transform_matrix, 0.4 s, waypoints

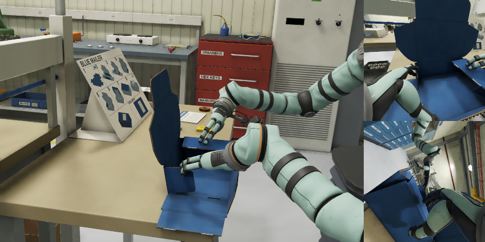R 527 -115 872, 42 38 -82, -1 91 41, 61, tips 13 3 104, 18 77 106, 3 76 105. L 484 82 871, 0 -70 -71, -99 -10 10, 81, tips 13 31 89, 23 -115 86, 3 -111 91. Base. Camera 427 946 1255, 15 -94 -29, -98 -17 4
right matrix: -0.906 -0.008 0.424 0.527 0.168 0.911 0.376 -0.115 -0.389 0.412 -0.824 0.872; gripper: 0.061; thumb: 0.013 0.003 0.104; index: 0.018 0.077 0.106; middle: 0.003 0.076 0.105
left matrix: 0.147 -0.989 -0.002 0.484 -0.702 -0.103 -0.705 0.082 0.697 0.105 -0.710 0.871; gripper: 0.081; thumb: 0.013 0.031 0.089; index: 0.023 -0.115 0.086; middle: 0.003 -0.111 0.091
base: 0.000 0.000 0.000

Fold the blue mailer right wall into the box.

right matrix: -0.907 -0.001 0.421 0.530 0.164 0.920 0.356 -0.116 -0.387 0.392 -0.834 0.864; gripper: 0.045; index: 0.018 0.063 0.106
left matrix: 0.119 -0.992 0.037 0.481 -0.703 -0.111 -0.703 0.084 0.702 0.058 -0.710 0.858; thumb: 0.013 0.012 0.101; index: 0.018 -0.097 0.097; middle: 0.003 -0.103 0.094
